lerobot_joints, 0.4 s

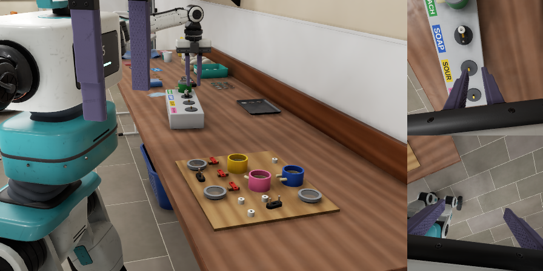R joints -10 127 37 96 -49 106 -152, 357 -362 392, 0 0 -100, 0 -100 0, 128. L joints 99 114 -86 79 83 -101 -105, 167 725 143, 0 1 -100, 93 36 0, 28. Torso joints 363. Base. Camera 575 -839 531, -21 91 -35, 97 23 1
{"right_j1.pos": -9.5, "right_j2.pos": 127.3, "right_j3.pos": 37.3, "right_j4.pos": 95.7, "right_j5.pos": -49.0, "right_j6.pos": 106.5, "right_j7.pos": -152.3, "right_grip.pos": 100, "left_j1.pos": 99.1, "left_j2.pos": 114.3, "left_j3.pos": -86.0, "left_j4.pos": 78.7, "left_j5.pos": 83.4, "left_j6.pos": -101.0, "left_j7.pos": -105.5, "left_grip.pos": 22, "t1.pos": 363.0, "forward.pos": 0.0, "left.pos": 0.0, "turn_left.pos": 0.0}

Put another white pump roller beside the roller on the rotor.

{"right_j1.pos": -9.5, "right_j2.pos": 127.1, "right_j3.pos": 37.2, "right_j4.pos": 96.0, "right_j5.pos": -49.1, "right_j6.pos": 106.3, "right_j7.pos": -152.2, "right_grip.pos": 100, "left_j1.pos": 101.8, "left_j2.pos": 114.0, "left_j3.pos": -89.6, "left_j4.pos": 97.0, "left_j5.pos": 86.7, "left_j6.pos": -101.6, "left_j7.pos": -86.3, "left_grip.pos": 22, "t1.pos": 364.9, "forward.pos": -0.3, "left.pos": 0.0, "turn_left.pos": 0.0}
